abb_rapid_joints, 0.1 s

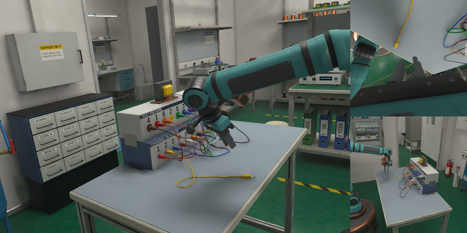R joints -18 -11 117 -23 93 132, 471 43 126, -16 -47 -86, 94 -35 1, 24. Camera -41 804 481, 68 -68 -26, -72 -69 -9
MoveAbsJ [-18.4,-11.1,117.5,-23.5,92.8,131.9], vmax, fine, tool0;
g_MoveTo 23.6;

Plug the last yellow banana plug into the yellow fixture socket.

MoveAbsJ [-15.6,-12.1,122.0,-16.7,93.4,145.6], vmax, fine, tool0;
